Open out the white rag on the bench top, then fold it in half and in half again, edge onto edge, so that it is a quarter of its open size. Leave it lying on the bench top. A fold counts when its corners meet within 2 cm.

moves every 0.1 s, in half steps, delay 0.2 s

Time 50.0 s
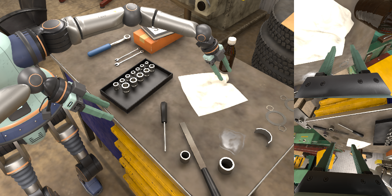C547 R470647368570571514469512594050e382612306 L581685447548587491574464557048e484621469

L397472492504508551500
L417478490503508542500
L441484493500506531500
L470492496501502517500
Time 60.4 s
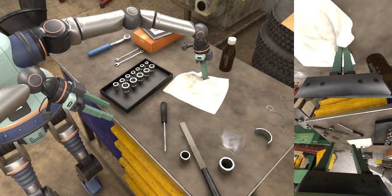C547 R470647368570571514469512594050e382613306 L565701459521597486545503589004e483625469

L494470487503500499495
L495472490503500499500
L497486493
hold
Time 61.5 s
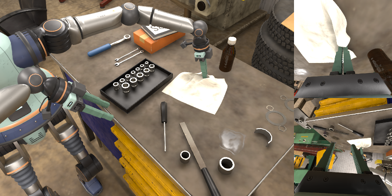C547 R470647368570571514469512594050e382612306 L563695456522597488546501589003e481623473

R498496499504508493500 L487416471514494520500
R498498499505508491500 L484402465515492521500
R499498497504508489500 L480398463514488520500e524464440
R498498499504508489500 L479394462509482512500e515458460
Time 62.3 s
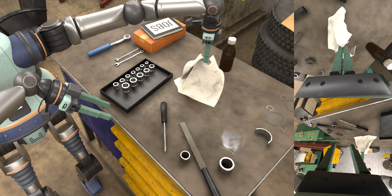C547 R469646367578562510480509598044e380616304 L558659444504600503531496595003e487613460

R498498499503508490500 L461414444493456489500
R498498499503508490500 L458422438490454489500
R498498499506506490500 L454430428489450491500
R498498499506506490500 L451438419488448493500e502478485
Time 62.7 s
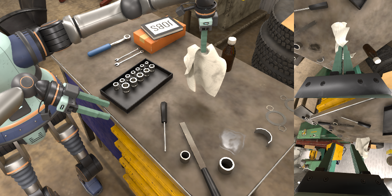C547 R469645367583556508486508599044e380618304 L550639432511599501503498600003e486609462

R499496497504506489500 L449446414486446496500e503476479
R500496500503506490500 L446458411485444498500e504472474
R500496500503506490500 L443466408486442501500e505474468
R497498501505506491500 L443474405485442502500e504476465
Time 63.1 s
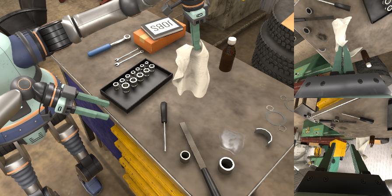C547 R469644367587549506491505599044e379622303 L540625416518598498466509594003e486605459

R498498499504506493500 L441480404482442503500e501468468
R500500500502504492500 L439486403481442505500e495462469
R500498500501504494500 L442490407481444505500e497470466
R498498499503504495500 L443496408483446506500e499476460
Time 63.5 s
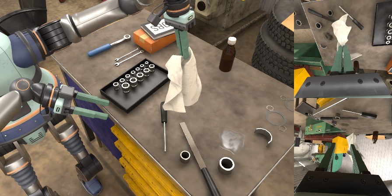C547 R469644367590543503496502600044e379625303 L527619395520598494431519570003e487599452

R500498500503502495500 L448500415483450506500
R500500500500502496500 L459500436485462505500
L474500458491474504500
L488500481
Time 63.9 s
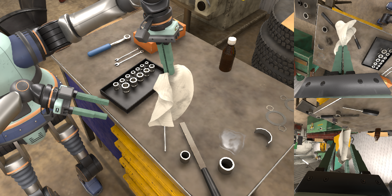C547 R468644367592539502498500600044e379627304 L514618375520597489409523535003e486593444

L496500495497496501500
hold
L502500501
hold
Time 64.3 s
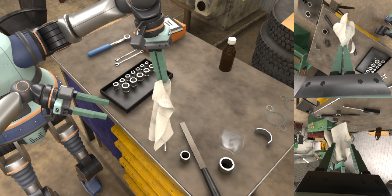C547 R468644367593538501499500600044e380627304 L511618370520597486405523523003e486592441

hold
hold
hold
hold
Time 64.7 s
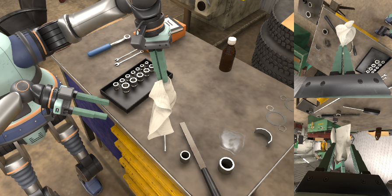C547 R468644367593538501499500600044e380627304 L511618370520597486405523523003e486593441

hold
hold
hold
hold
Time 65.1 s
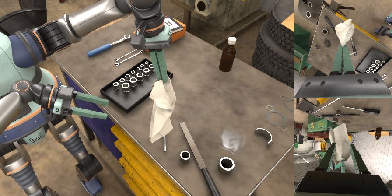C547 R468643367593538501499501600044e380627304 L511618370520597486405523523003e486593441

hold
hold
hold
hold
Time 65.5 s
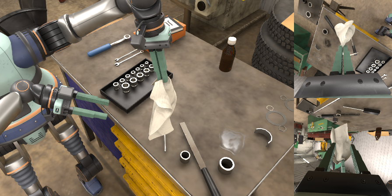C547 R468643367593538501499501600044e380627304 L511618370520597486405523523003e486593441

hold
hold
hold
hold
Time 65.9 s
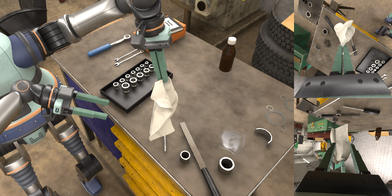C547 R468643367593538501499501600044e380627304 L511618370520597486405523523003e486593441

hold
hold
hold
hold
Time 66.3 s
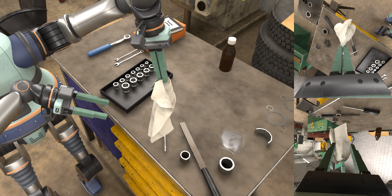C547 R468643367593538501499501600044e380627304 L511618370520597486405523523003e486593441

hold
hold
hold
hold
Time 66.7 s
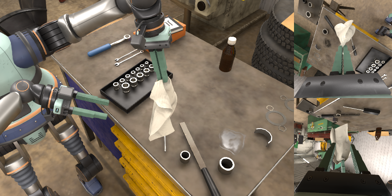C547 R468643367593538501499501600044e380627304 L511618370520597486405523523003e486593441

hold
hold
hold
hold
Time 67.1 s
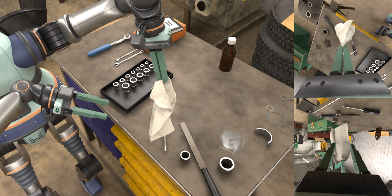C547 R468643367593538501499501600044e380627304 L511618370520597486405523523003e486593441

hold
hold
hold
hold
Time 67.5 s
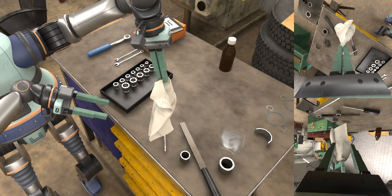C547 R468643367593538501499501600044e380627304 L511618370520597486405523523003e486593441

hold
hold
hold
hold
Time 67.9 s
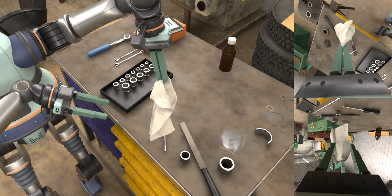C547 R468643367593538501499501600044e380627304 L511618370520597486405523523003e486593441

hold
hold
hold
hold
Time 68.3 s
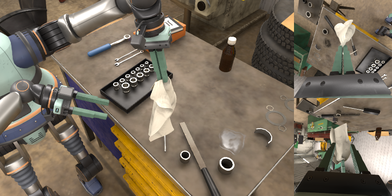C547 R468643367593538501499501600044e380627304 L511618370520597486405523523003e486593441

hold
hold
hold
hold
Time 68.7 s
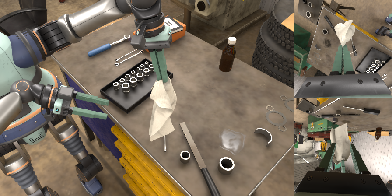C547 R468643367593538501499501600044e380627304 L511618370520597486405523523003e486593441

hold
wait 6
E494500
E473498
E441497
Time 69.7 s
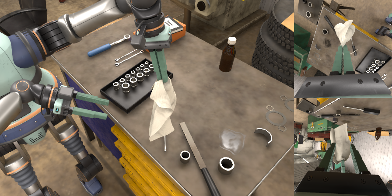C547 R468643367593538501499501600044e380627304 L511618370520597486405523523003e486593441

E410495
E392494
E394494
E415495
